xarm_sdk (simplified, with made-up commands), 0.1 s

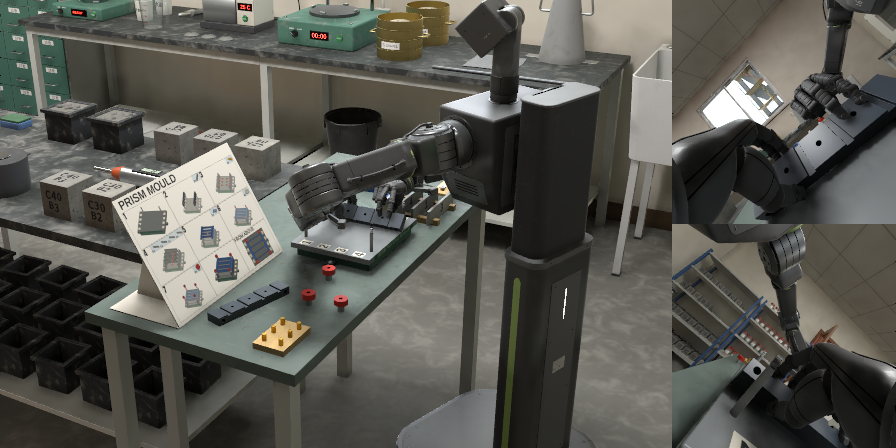R 283 149 869, -27 69 -67, -23 62 75, 14, tips 13 25 105, 26 51 105, 2 52 104, -8 34 52, -18 33 47. L 370 196 867, 23 -63 -74, -26 70 -67, 34, tips 13 -16 105, 19 -62 105, 5 -62 105, -9 -36 47, -18 -35 43. Base. Camera -1261 1658 1815, 69 -60 -41, -66 -75 -1
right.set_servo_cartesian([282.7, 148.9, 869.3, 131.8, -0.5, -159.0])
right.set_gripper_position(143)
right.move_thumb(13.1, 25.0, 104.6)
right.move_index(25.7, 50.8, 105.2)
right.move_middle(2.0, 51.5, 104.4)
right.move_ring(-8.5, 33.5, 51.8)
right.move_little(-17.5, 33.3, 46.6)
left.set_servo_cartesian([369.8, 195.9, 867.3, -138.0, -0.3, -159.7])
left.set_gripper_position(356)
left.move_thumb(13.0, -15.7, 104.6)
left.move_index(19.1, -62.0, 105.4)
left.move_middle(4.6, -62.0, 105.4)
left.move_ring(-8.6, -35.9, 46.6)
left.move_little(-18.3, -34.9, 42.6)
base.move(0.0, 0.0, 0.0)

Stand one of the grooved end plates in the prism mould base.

right.set_servo_cartesian([282.2, 148.4, 869.1, 131.8, -0.3, -158.8])
right.set_gripper_position(0)
right.move_thumb(17.7, 61.8, 84.4)
right.move_index(17.1, 32.5, 96.8)
right.move_middle(4.0, 36.0, 96.1)
right.move_ring(-8.6, 33.6, 50.9)
right.move_little(-17.3, 33.7, 45.2)
left.set_servo_cartesian([370.2, 194.5, 869.1, -137.7, -0.3, -159.7])
left.set_gripper_position(222)
left.move_thumb(13.1, -14.7, 104.6)
left.move_index(19.1, -62.1, 105.5)
left.move_ring(-8.7, -36.2, 46.3)
left.move_little(-18.0, -34.9, 42.6)
base.move(0.1, -0.1, 0.0)
